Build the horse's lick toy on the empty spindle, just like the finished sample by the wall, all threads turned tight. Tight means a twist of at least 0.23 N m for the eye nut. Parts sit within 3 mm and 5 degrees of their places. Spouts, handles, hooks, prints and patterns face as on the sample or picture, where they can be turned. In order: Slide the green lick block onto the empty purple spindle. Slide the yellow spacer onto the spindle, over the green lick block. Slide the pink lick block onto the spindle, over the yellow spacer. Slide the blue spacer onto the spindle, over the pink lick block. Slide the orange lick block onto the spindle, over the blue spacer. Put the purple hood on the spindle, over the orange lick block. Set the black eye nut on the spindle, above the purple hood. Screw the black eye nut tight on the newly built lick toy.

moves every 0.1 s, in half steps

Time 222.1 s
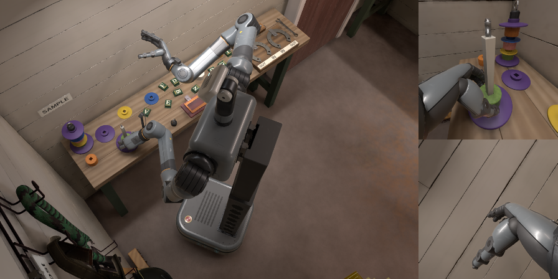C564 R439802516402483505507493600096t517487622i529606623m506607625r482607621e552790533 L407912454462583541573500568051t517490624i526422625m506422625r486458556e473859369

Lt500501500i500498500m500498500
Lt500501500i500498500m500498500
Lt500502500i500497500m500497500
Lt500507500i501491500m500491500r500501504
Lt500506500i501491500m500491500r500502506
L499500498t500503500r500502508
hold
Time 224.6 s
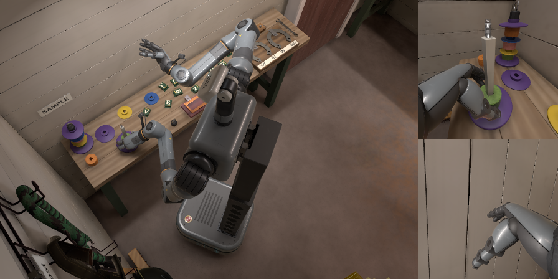C564 R438812519408463513493548588096t517487622i529606623m506607625r482607621e552798532 L407912454462583541573500568068t517496624i527411625m506411625r487460567e473859369

R500546511435498527500
R502552510432500530500e503532492
R504556509429504532500e505534491
R506562508422506532500e508536488
R507566506419510534500e510538487
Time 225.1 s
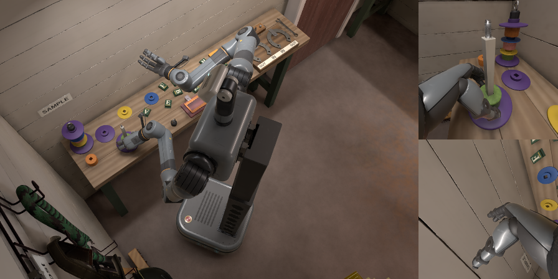C564 R439826522421456542474587542096t517487622i529606623m506607625r482607621e554807530 L407912454462583541573500568068t517496624i527411625m506411625r487460567e473859369

R508572503416514533500e512538486
R509576501414516533500e515538483
R509580496412520534500e514538481
R513580490411524535500e516536480
R514582486408528534500e516538476
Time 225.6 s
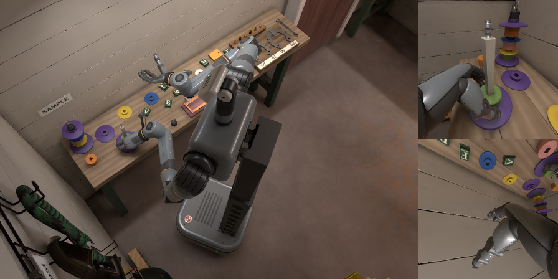C564 R442848523443484581445581477096t517487622i529606623m506607625r482607621e558818525 L407912454462583541573500568068t517496624i527411625m506411625r487460567e473859369

R514582481410532533500e518536475
R515578474410536533500e520534475
R516576470409538531500e521534472
R514572466410540529500e523532471
R513566464412542528500e522530469
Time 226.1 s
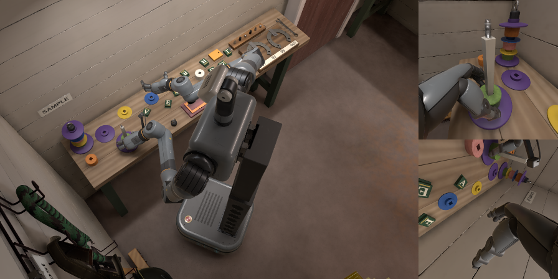C564 R447869517467538586417533454096t517487622i529606623m506607625r482607621e563828518 L407912454462583541573500568068t517496624i527411625m506411625r487460567e473859369

R512558460414544527500e522528469
R511554459416546526500e521526467
R510546461421546524500e521524467
R509540464422546521500e520522466
R505534465426546520500e520520466
